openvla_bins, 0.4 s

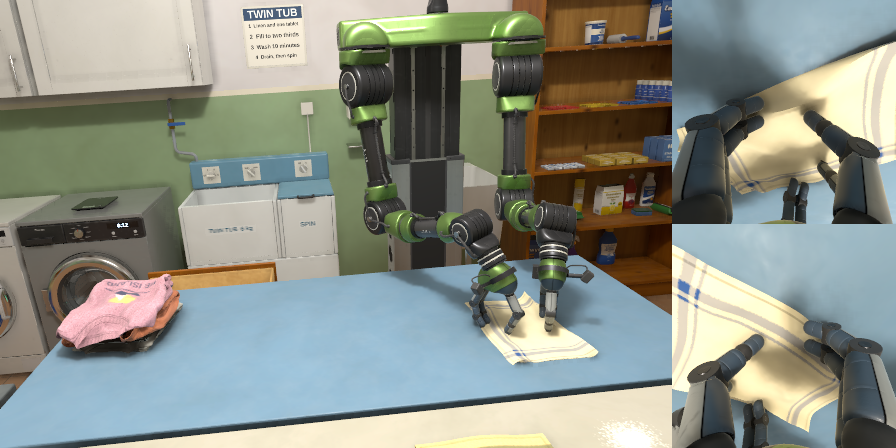R 376 234 1123, 7 95 29, -66 -17 73, 43, tips 0 -31 145, 12 29 146, -12 30 146. L 500 223 1128, 6 95 31, -36 31 -88, 43, tips 0 31 145, 12 -30 146, -12 -30 146. Base. Camera 1458, -6 -95 -31

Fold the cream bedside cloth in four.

128 131 129 128 128 128 88 128 128 128 128 128 128 128 128 128 128 131 129 128 128 128 88 128 128 128 128 128 128 128 128 128 128 128 128
